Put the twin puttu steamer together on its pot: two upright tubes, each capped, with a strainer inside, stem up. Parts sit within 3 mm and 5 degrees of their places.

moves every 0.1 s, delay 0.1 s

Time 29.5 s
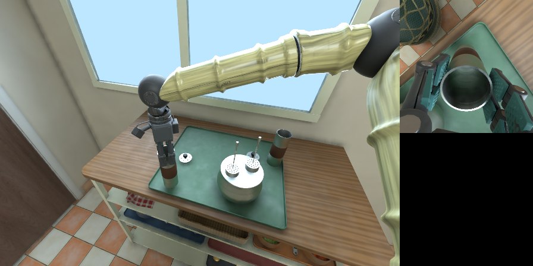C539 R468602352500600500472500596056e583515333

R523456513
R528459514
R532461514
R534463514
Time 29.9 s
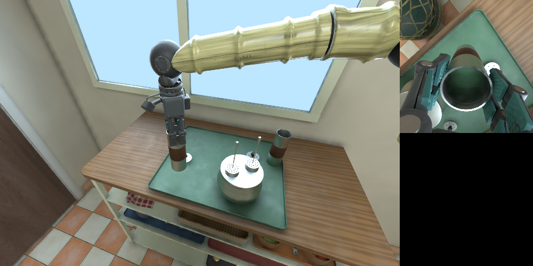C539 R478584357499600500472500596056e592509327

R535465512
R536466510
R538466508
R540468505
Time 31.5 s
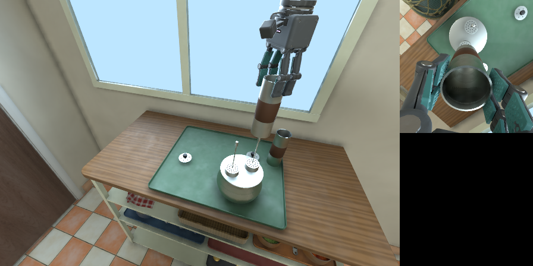C539 R543542351499600500472499596056e642508287

hold
hold
hold
hold
R499510499
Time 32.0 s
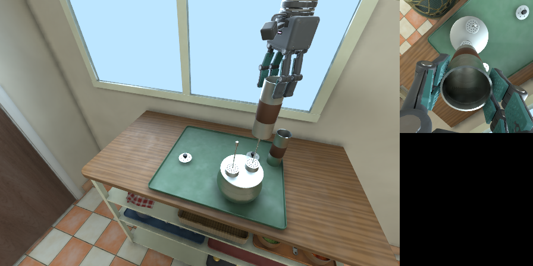C539 R544542351500600500472500596056e643508287

R499523499
R500536500500500501500e508517505
R500543501e510521506
R500547501
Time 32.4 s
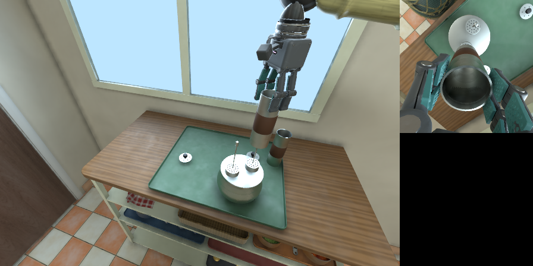C539 R544554351499600500472500596056e645512288

R499546500
R498538499
R499529499
R500520500
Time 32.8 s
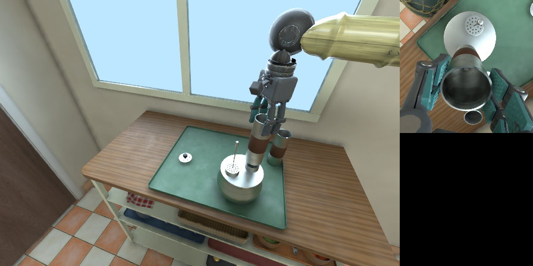C539 R543572351499600500472500596056e648520290

R500513500
R499510500
R499510500
R500510500
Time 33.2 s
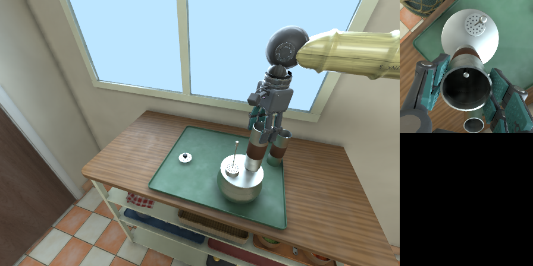C539 R543579351499600500472500596056e648522291

R500509500
R499506499
R499502499
hold
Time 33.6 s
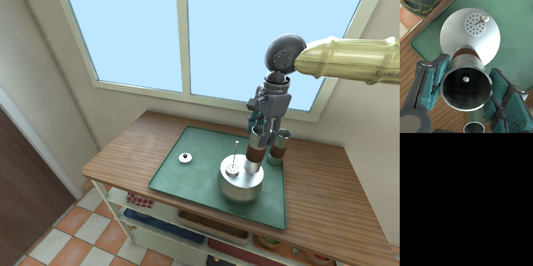C539 R543582351499600500472499596056e649524292

hold
R500502500500500500528
hold
hold
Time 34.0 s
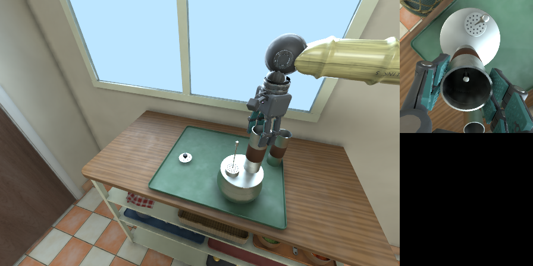C539 R543582351499600500472499596061e649524292

hold
hold
hold
R499493500
R499480500
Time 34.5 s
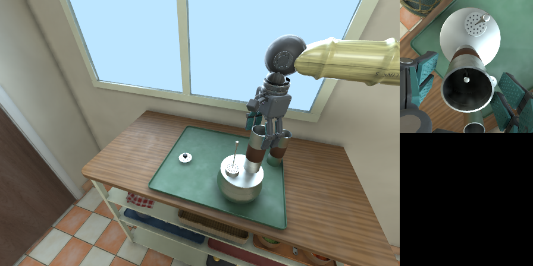C539 R543582351499600500472499596084e649524292

R504468503e499492495
R513460510e501493493
R525471520
R535492529
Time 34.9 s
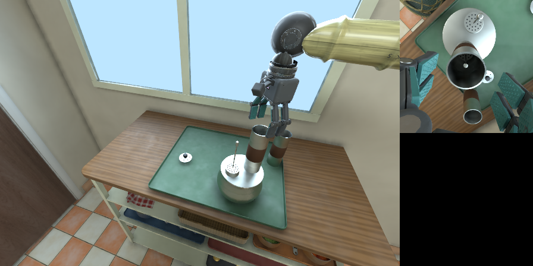C539 R546570353499600501472499596084e649521290

R539513533500500499500
R539524533
R536530531
R534533529
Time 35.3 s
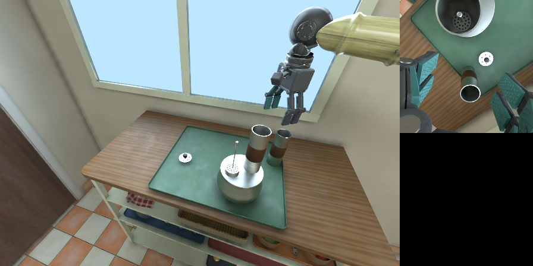C539 R562572367499600500472500596084e653526288

R532537527
R530541525e508524503
R525539520
R516533513
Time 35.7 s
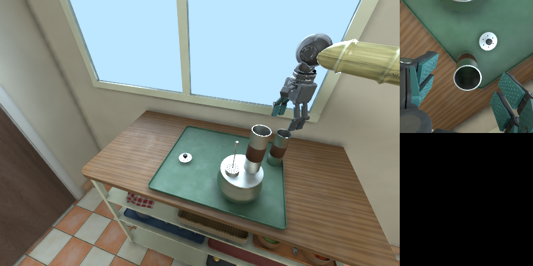C539 R576588379499600500472500596084e656535289

R507522507501500499500
R501510502
R499502500
hold
